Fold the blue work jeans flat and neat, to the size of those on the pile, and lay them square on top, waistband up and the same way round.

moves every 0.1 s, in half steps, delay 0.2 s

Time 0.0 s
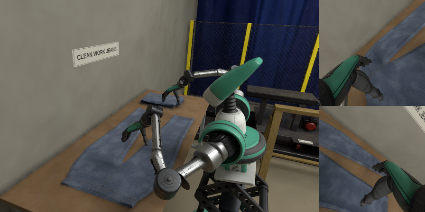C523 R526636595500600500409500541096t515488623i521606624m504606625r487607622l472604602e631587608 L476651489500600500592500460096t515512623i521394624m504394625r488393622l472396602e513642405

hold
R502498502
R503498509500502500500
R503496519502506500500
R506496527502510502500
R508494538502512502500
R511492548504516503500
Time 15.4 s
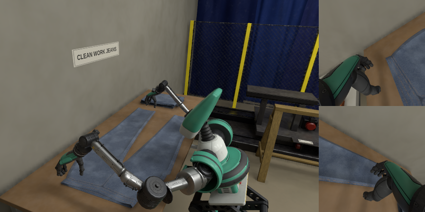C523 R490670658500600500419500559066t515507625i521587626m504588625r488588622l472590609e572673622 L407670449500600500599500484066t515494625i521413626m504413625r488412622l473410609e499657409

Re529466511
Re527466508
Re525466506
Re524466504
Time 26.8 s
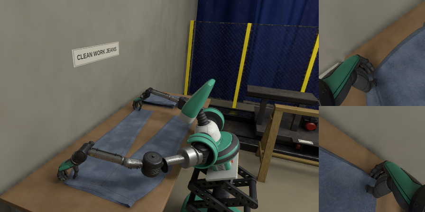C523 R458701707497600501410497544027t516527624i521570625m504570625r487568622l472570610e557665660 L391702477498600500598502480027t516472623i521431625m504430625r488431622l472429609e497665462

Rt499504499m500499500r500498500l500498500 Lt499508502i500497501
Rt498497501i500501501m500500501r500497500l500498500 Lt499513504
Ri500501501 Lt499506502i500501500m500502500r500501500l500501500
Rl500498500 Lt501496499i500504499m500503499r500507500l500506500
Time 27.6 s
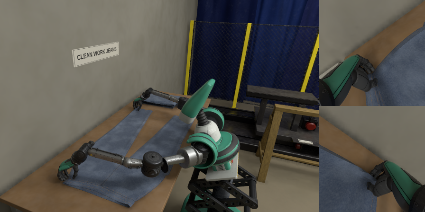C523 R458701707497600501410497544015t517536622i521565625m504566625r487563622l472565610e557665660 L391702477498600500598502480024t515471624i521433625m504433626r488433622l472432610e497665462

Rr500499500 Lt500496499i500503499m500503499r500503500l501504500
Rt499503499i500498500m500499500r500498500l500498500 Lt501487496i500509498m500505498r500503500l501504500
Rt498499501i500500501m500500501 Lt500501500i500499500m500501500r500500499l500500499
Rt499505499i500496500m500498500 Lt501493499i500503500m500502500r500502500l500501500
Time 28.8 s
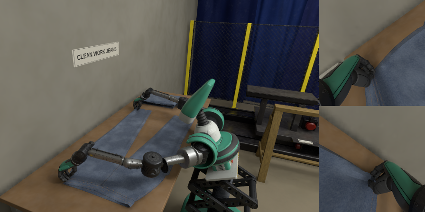C523 R458701707497600501410497544002t517544621i521561624m504560624r487558622l472560610e557665660 L390703477498600500598502479000t516447617i521442624m504446622r488443622l472441609e497665462

Rt503528484i499481492m501491496l501499500 Lt501498500i499504498m500500501r500502500
Rt503529483i499479492m501490496r500499500 Lt500507503i500501501m500500502r500501500l500501500
Lt500501501i500501501m500499501r500502499l500502500
Rt503529482r500499500 Lt501493498i500505499m500500499
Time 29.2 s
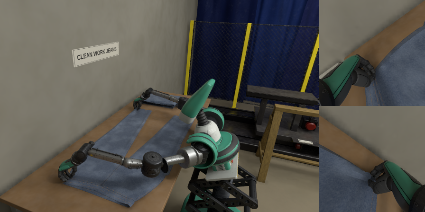C523 R458701707497600501410497544001t518545621i521561625m505560624r487557622l473559610e557665661 L390703477498600500598502479000t516454621i521443624m504445624r488444622l472442609e497665462

Rt503530482i498478491m500488496r500498500l500499500 Lt503477489i499512495m500505497r500503500l500503500
Lt505468480i499518491m500509496
Rm500488495l500499500
Rt504531481i501477490r500499500l500498500 Li500519491m501507497
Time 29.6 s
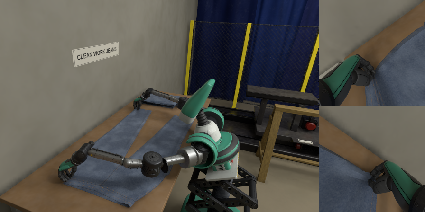C523 R458701707497600501410496544001t517545621i519561625m504559625r487556622l473558610e557665661 L390703477498600500598502479000t514449620i520444624m504446623r488446622l472444609e497665462

hold
Lt502510505i503499501m501498502r500503500l500503500
Lt501508505i505503501m500501502r500506500l500505500
Lt501507505m500502502l500506500
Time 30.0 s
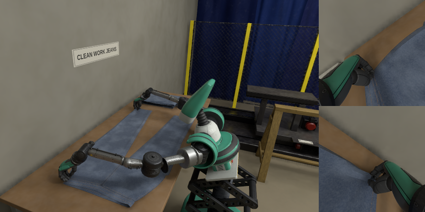C523 R458701707497600502410496544000t518545621i521561625m504559625r487555622l473556610e557665661 L391702477498600500598502480000t514451621i519442625m504446624r487448622l472446609e497665462

Lt500502503i501505500m500503501r500504499
Lt500499501i500506499m500505500
Li500507499m500505500
L500502500500500500500i500508499m500506500
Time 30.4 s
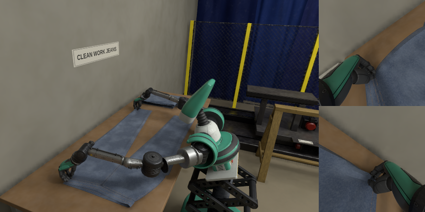C523 R458701707497600502410496544000t518545621i521561625m504559625r487555622l473556610e557665660 L390702477498600500598502479000t515454625i521444626m504448626r487453621l472451609e497665462

L502496500501500504500i499508498m500505499
L502490500501500506500t501487496i499509497m500504498
L502484500503500507500t504470487i498516493m501508495
L502482502t504474489i498511495m501505496r500498501l500498500
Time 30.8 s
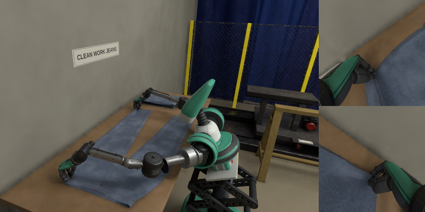C523 R458701707497600502410496544000t518545621i521561625m504559625r487555622l473556610e557665661 L391701477496600501598504480000t514457625i521449626m504451626r487453621l472451609e498665460

L506490501502500502500t502495497i498500499m500492501r499491501l498490501
L508498503t501502499i497500499m500499499r500496500l499495500
L510502504t502514501i499494500m500494499r500492500l500493500
L508500503t502518501i500489500m500492499r501489500l501489500
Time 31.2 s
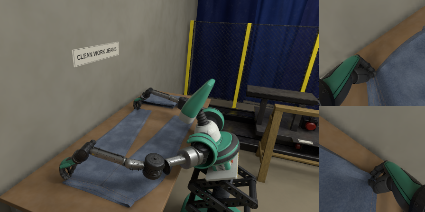C523 R458701707497600502410496544000t518545621i521561625m504559625r487555622l473556610e557665661 L391699477493600502598507480000t513452623i522447626m503446626r487447622l471445610e500665458

Lt502521501i500483501m500488500r500484500l501488500
Lt500519500i500482500m501483500r500482500l500484500
Lt500519500i499483499m501482500r500482500l500485500
Lt500519500i499483499m500480500r500487500l499480500
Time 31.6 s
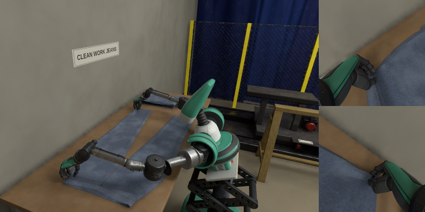C523 R458701707497600502410496544000t518545621i521561625m504559625r487555622l473556610e557665661 L392699477493600502598507479025t515474624i522431626m504435625r487431622l472432610e501665457

Lt500518500i500483500m500482500r500485500l500483499
Li500489500r500488500l501489498
Lt500506500l502495498
Ll501498499
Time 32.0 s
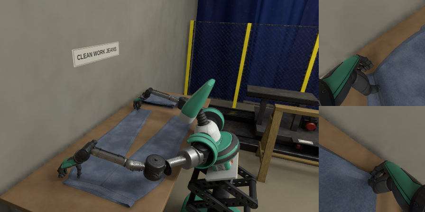C523 R458701707497600502410496544000t518545621i521561625m504559625r487555622l473556610e557665661 L392699477493600502598507479069t515495624i521411626m504412625r487412622l471410609e501665457

Lt500495500i500503500m500504500r500503500l500503500
L504502499t501493500m500501500r500505500
L509502497498500498500t501479499i500510500m500505499
L509502495499500496500t500497500i500502500m500501500
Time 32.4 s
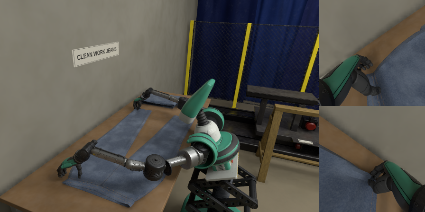C523 R458701707497600502410496544000t518545621i521561625m504559625r487555622l473556610e557665661 L393699478493600502598507479065t515493624i521412625m504412625r487412622l473414610e501665456

L509502495t500504500m500502500l499496499
L505504497
L502506498i500499500
L500508502l499497499
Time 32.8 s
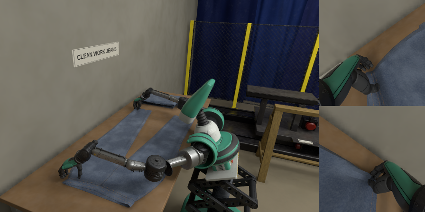C523 R458701707497600502410496544000t518545621i521561625m504559625r487555622l473556610e557665661 L394700476495600501598505479061t515490624i521415625m504414625r487414622l473413610e502666455

L500510502
L500512500
L500512500
L500510500
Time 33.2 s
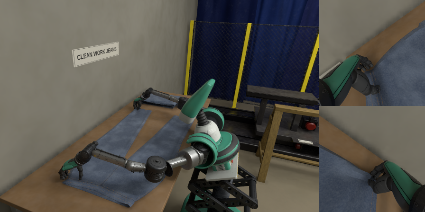C523 R458701707497600502410496544000t518545621i521561625m504559625r487555622l473556610e557665661 L394702477495600501598505479062t515492624i521415625m504414625r487414622l472413610e502666455

L500512500
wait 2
Lt500499500l500498499
Lt501497500i500501500r500506500l500503499
L502512498t501490500i500505500m500503500l500505499
L504512499500500500500t501497500i500504500m500504500r500503500l500501499
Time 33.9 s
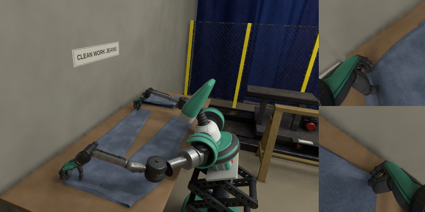C523 R458701707497600502410496544000t518545621i521561625m504559625r487555622l473556610e557665660 L395702477496600501598505479061t514491624i521415625m504414625r487414622l473413610e502666455

Lt501488500i500506500r500503500l500502500
L502510498t501498500i500502500r500501500l500501500
L502510498t501492500i500504500m500502500r500504500l500505500
L503510496t503476496i500512498m500508499r500505500l500505500
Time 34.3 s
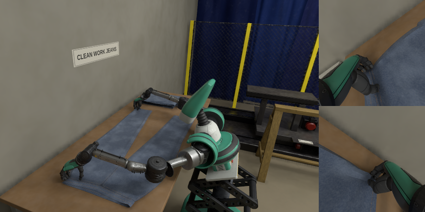C523 R458701707497600502410496544000t518545621i521561625m504559625r487555622l473556610e557665660 L396702477496600501598504479052t514486624i521420625m504418625r487420622l473417609e502667454

L503510496t504462489i500521496m500512498l500504500
L504510499t504460486i499522495m500514497r500505500l500505500
Lt502478492m500511498r500508500l500508500
L504504499t500497500i500506499m500508499r500509500l500510500
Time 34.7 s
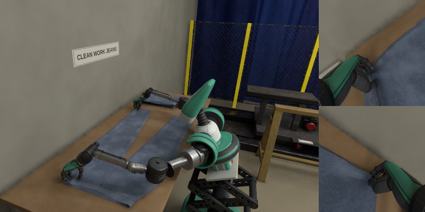C523 R458701707497600502410496544000t518545621i521561625m504559625r487555622l473556610e557665661 L397703476496600501598505479005t517454616i521438622m504429623r488426622l473423609e503667453

L505506497t500502502i500505499m500505500r500508500l500508500
L507506497t499507504i500502500m500502501r500503500l500503500
L507506497t498515506i500497502m500499502r500499500l500498500
L507506497t498520506i501493502m500497502r500497499l500496500
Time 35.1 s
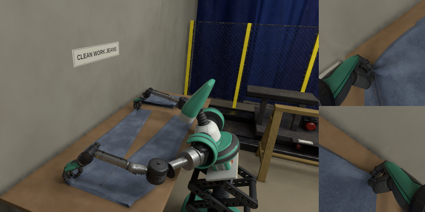C523 R458701707497600502410496544000t518545621i521561625m504559625r487555622l473556610e557665661 L397702476495600501598505479002t517453618i520439623m504434623r487434622l472433609e504667452

L507508497t499516504i501495501m500499501r500499499l500498500
L507508497t499512503i501496501
Lt500505502i500501501m500502501r500503500l500503500
L505510497t500499500i500501500m500501500r500505500l500505500
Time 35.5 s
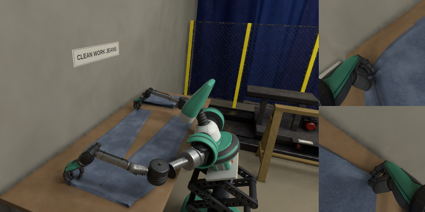C523 R458701707497600502410496544000t518545621i521561625m504559625r487555622l473556610e557665661 L398702476495600501598506479021t515468623i521434625m504432625r487432621l472430609e505667450

L507510497t502486496i499508498m500504499r500505500l500505500
L507510497t503474490i499514495m500508497r500504500l500504500
L507510497t504467484i499518493m500511496
L507508497t504474486i500515494m500510497r500502500
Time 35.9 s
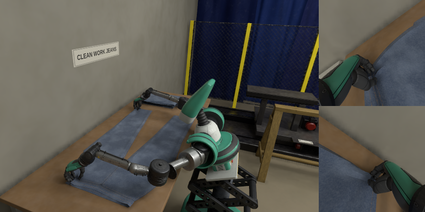C523 R458701707497600502410496544000t518545621i521561625m504559625r487555622l473556610e557665660 L399702476495600501598505479011t516462622i521438624m504434625r487437621l472435609e506667450

Lt504475486i500516494m500510497r500502500l500501500
L507508497i499517494r500502500l500502500
Lt504475485i498518493m501511497r500503500l500503500
L505508497t504474484i499520492m501511496r500503500
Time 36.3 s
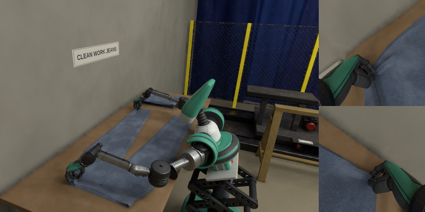C523 R458701707497600502410496544000t518545621i521561625m504559625r487555622l473556610e557665661 L400702476495600501598506479001t517454620i522440624m504437624r487439621l472437609e507667449

Lm501511496r500503500l500502500
L502508498t504473484
Li497520492m500511496l500501500
hold
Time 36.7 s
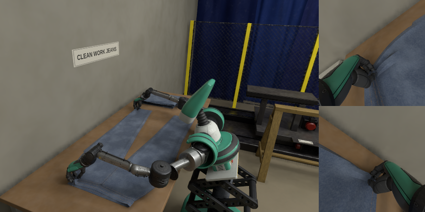C523 R458701707497600502410496544000t518545621i521561625m504559625r487555622l473556610e557665660 L401702475495600501598506479000t518454620i524440624m504438624r487441622l472440609e507668448

Lr500502500l500501500
Lt503472483i497521491m501512496r500502500
Lr500502500
Li498522491l500501500
hold
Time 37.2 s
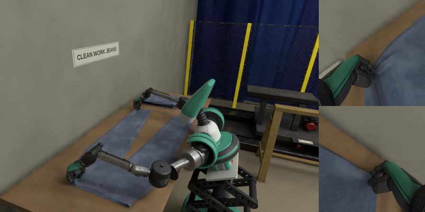C523 R458701707497600502410496544000t518545621i521561625m504559625r487555622l473556610e557665661 L401702475495600501598506479000t516454620i521439625m504439625r487443622l472441609e507667448

Lr500502500
Lt502471482m500512495l501501500
Lt502470482
R500498498 L502508500
R503488496 L502502500
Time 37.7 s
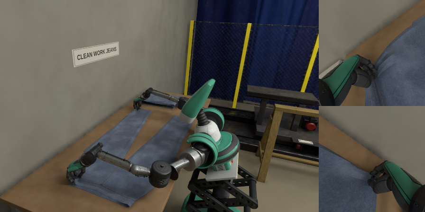C523 R458701707497600502410496544000t518545621i521561625m504559625r487555622l473556610e557665660 L401702475495600501598506479000t519455621i526441625m504440625r487444622l473443609e507667448

R503478496 L502494498r500502499
R505468495m501488495 L502488498498500498500
R507464493 L502482498l500501500
R511462494 L502478500
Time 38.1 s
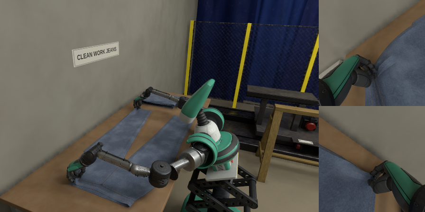C523 R459698706497600502410497544000t518545621i521561625m504559625r487555622l473556610e558664661 L401701475496600501598504479000t519454621i526441625m504440625r487445622l473443609e507667448

R513460494i499476490 L504476499i494521491
R515458494r500499500 L504478499500500498500i493521491m500509496r500501500e500486502
R516456490 L506476499
R519456493 L506474499t503474483l500501500
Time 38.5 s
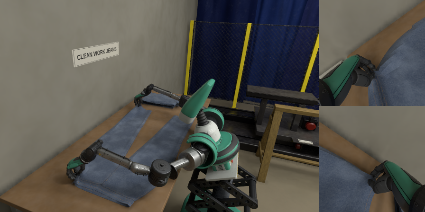C523 R461690705497600502410496544000t517545621i516561625m505558625r487555622l473556610e560661662 L402696475496600501598504479000t517450620i527442625m504443623r487446621l473444609e507665449

R522454491498500498500t503531481 L509474497498502498500t503474484i491518492r500501500
R524452490 L511472496m501510496
R528454490498500498500e515476506 L513472496t504474484l500501500
R532454491499502496500 L515474496500500498500i493521491r500501500
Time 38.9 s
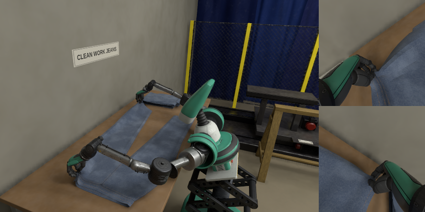C523 R465680703498600501410497544000t517545621i516561625m504558625r487554622l473556610e563658663 L403691475498600500598502478000t516449619i526443625m503443624r487447621l473445609e507664449

R532454489 L517474495501502496500t505474483i494521490
R532460487498500498500 L517476495499502496500m502511495l500501500
R534462487 L517476493i496522489
R536464488 L517476495i498523489
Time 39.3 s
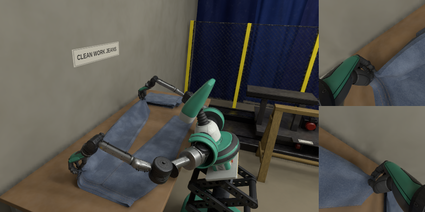C523 R471672700499600501410499544000t517545621i516561625m504558625r487554622l473556610e568654665 L406686474500600500597500477000t513448619i521443626m503442625r487448621l473446609e508662448

R538464488 L519480493
R538466488 L519480493
R539470486 L520482491500502500500
R539472486 L519482493m501513494
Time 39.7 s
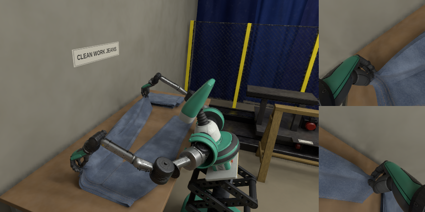C523 R478665697499600500410499544000t517545621i516561625m504558625r487554622l473556610e574653667 L410682473500600500597500477000t514448619i524443625m504442625r487448621l473446609e510662446

R538474488 L519484493
R538476488e531494507 L520486491
R536478488e529494507 L517488493
R534482489e525496506 L517488493
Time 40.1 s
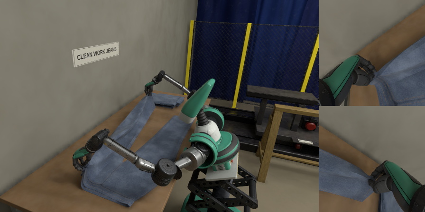C523 R486660695499600500410499544000t517545621i516561625m504558625r487554622l473556610e581653669 L414679471500600500597500477000t514448619i524443625m504442625r487448621l473446609e512662444

R530484491 L517490493500502498500
R530486493 L515492494
R521490493 L511494496
R511494498
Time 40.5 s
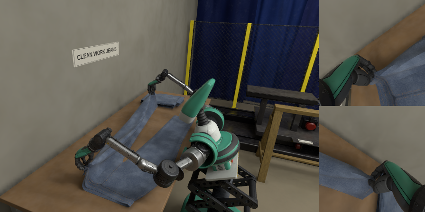C523 R492657692499600500410499544000t517545621i516561625m505558625r487554622l473556610e586652671 L417677470500600500597500476000t514448619i524443625m504442625r487448621l473446609e514662442

R504498499
hold
hold
hold
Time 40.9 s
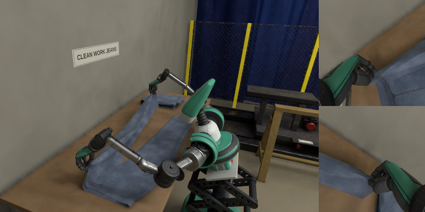C523 R493656692500600500410500544000t517545621i516561625m505558625r487554622l473556610e587653671 L417677470500600500597500476000t514448619i524443625m504442625r487448621l473446609e515662442

hold
hold
hold
hold
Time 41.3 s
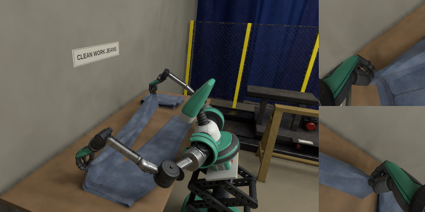C523 R493656692500600500410500544000t517545621i516561625m505558625r487554622l473556610e587653671 L417677470500600500597500476000t514448619i524443625m504442625r487448621l473446609e514662442

hold
hold
hold
hold
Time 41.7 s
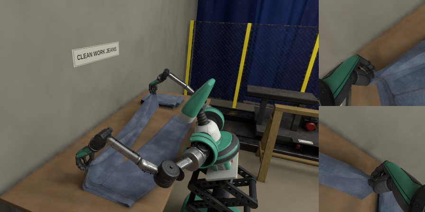C523 R493656692500600500410500544000t517545621i516561625m505558625r487554622l473556610e587653671 L417677470500600500597500476000t514448619i524443625m504442625r487448621l473446609e514662442

hold
hold
hold
hold
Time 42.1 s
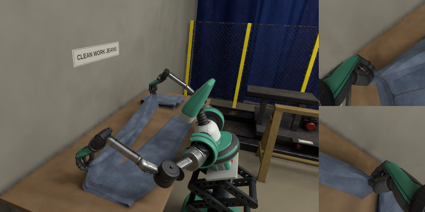C523 R493656692500600500410500544000t517545621i516561625m505558625r487554622l473556610e587653671 L417677470500600500597500476000t514448619i524443625m504442625r487448621l473446609e514662442

B495500500
B484500500
B468500500
B454500500
B445500500
B442500500
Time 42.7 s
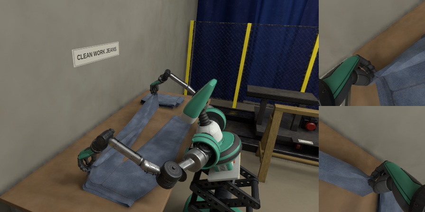C523 R501657689500600500410500544000t517545621i516561625m505558625r487554622l473556610e597653667 L425678467501600500597499476000t514448619i524443625m504442625r487448621l473446609e525662438

Lr500501500 B444500500
B452500500
B465500500
B482500500
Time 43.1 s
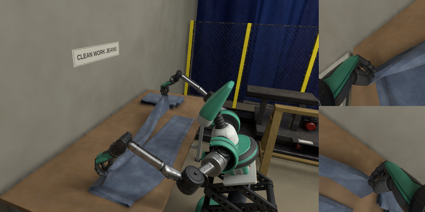C523 R523656681499600500410500544000t517545621i516561625m505558625r487554622l473556610e618653659 L447677459500600500597500476000t514448619i524443625m504442625r487448621l473446609e546662430

hold
hold
hold
hold
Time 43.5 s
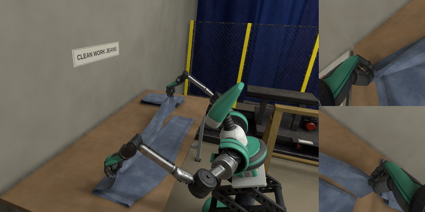C523 R529656678500600500410500544000t517545621i516561625m505558625r487554622l473556610e622653658 L453677457500600500597500476000t514448619i524443625m504442625r487449621l473446609e550662429

R506492499500500500500
hold
hold
hold
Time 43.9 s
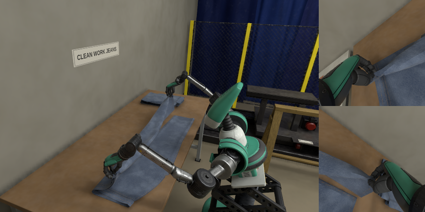C523 R530656678500600500410500544000t517545621i516561625m505558625r487554622l473556610e622652657 L454676456500600500597500476000t514448619i524443625m504442625r487449621l473446609e550662429

hold
R502498498 L502498500
hold
hold
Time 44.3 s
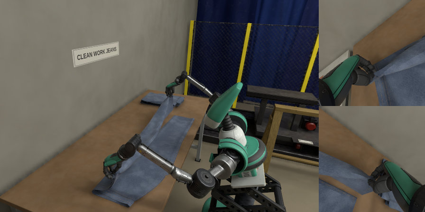C523 R529656678500600500410500544000t517545621i516561625m505558625r487554622l473556610e622652658 L453677457500600500597500476000t514448619i524443625m504442625r487449621l473446609e550662429

R502498502
hold
hold
hold
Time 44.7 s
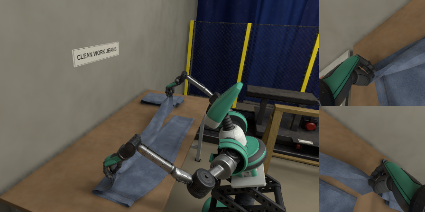C523 R529656678500600500410500544000t517545621i516561625m505558625r487554622l473556610e622653658 L453677457500600500597500476000t514448619i524443625m504442625r487449621l473446609e550662429

hold
hold
hold
hold
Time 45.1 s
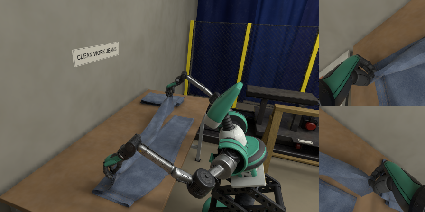C523 R529656678500600500410500544000t517545621i516561625m505558625r487554622l473556610e622653658 L453677457500600500597500476000t514448619i524443625m504442625r487449621l473446609e550662429

hold
hold
hold
hold
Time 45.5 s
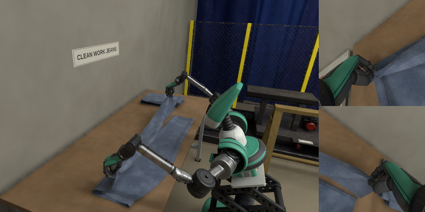C523 R529656678500600500410500544000t517545621i516561625m505558625r487554622l473556610e622653658 L453677457500600500597500476000t514448619i524443625m504442625r487449621l473446609e550662429

hold
hold
R506508499500498500500 L507500497
R511518498502498502500 L511500494500498502500
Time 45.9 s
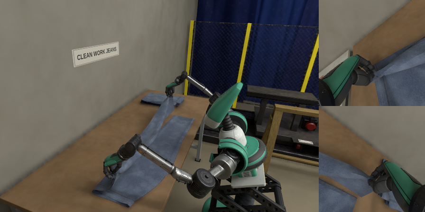C523 R529656678500600500410500544000t517545621i516561625m505558625r487554622l473556610e622653658 L453677457500600500597500476000t514448619i524443625m504442625r487449621l473446609e550662429

R516524499502496502500 L513502492501498504500
R519526497501496504500 L515502492501498506500
R521530497501496504500 L515506492501496506500
R523530496501494504500 L517506493501496504500
